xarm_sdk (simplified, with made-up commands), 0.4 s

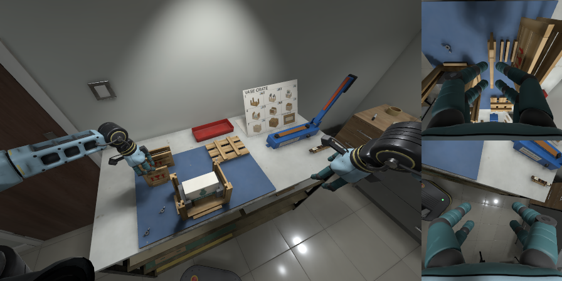R 432 -311 311, 37 -8 -93, 67 -67 32, 67, tips 18 -42 131, 19 41 131, -19 42 131, -19 -41 131. L 454 330 162, 10 -18 -98, 87 49 0, 12, tips 19 14 131, 19 -14 131, -19 -14 131, -19 14 131. Base. Camera 132 12 712, 68 10 -72, 14 -99 0
right.set_servo_cartesian([432.2, -311.2, 311.4, 161.0, -11.3, 48.8])
right.set_gripper_position(511)
right.move_thumb(18.3, -41.9, 131.0)
right.move_index(18.6, 41.4, 130.9)
right.move_middle(-18.6, 41.8, 130.9)
right.move_ring(-18.6, -41.4, 131.1)
left.set_servo_cartesian([453.6, 330.5, 161.8, 180.0, 12.2, 119.3])
left.set_gripper_position(91)
left.move_thumb(18.6, 13.9, 130.6)
left.move_index(18.6, -14.2, 131.0)
left.move_middle(-18.6, -14.1, 131.0)
left.move_ring(-18.6, 14.4, 131.1)
base.move(0.0, 0.0, 0.0)

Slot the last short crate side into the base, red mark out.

right.set_servo_cartesian([432.6, -311.5, 311.2, 161.0, -11.3, 48.8])
right.move_thumb(18.3, -41.7, 131.0)
right.move_index(18.6, 42.2, 130.9)
right.move_middle(-18.6, 42.7, 130.9)
right.move_ring(-18.6, -42.2, 131.0)
left.set_servo_cartesian([453.2, 332.3, 158.7, 179.9, 12.1, 119.7])
left.set_gripper_position(92)
left.move_thumb(18.6, 14.0, 130.6)
left.move_index(18.6, -14.3, 130.9)
left.move_middle(-18.6, -14.2, 130.9)
left.move_ring(-18.6, 14.2, 131.0)
